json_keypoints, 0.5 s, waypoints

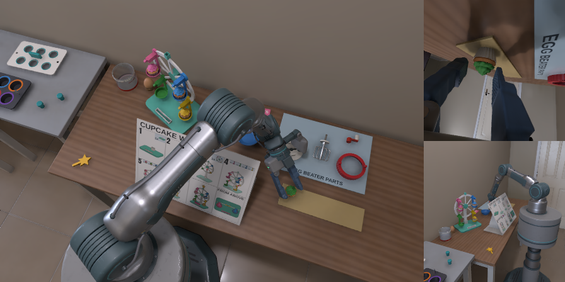R 461 -413 50, -44 -68 -58, 81 -58 7, 51. Base. Camera 41 -287 1161, 39 19 -90, 37 -93 -3
{"arm": {"points": [513.7, -331.2, 119.9, 432.0, -392.3, 47.4, 489.6, -433.8, 52.4]}, "base": [0.0, 0.0, 0.000]}

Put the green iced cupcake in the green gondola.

{"arm": {"points": [511.3, -332.0, 110.1, 429.9, -393.4, 37.5, 487.5, -434.8, 42.7]}, "base": [0.1, 0.1, 0.000]}
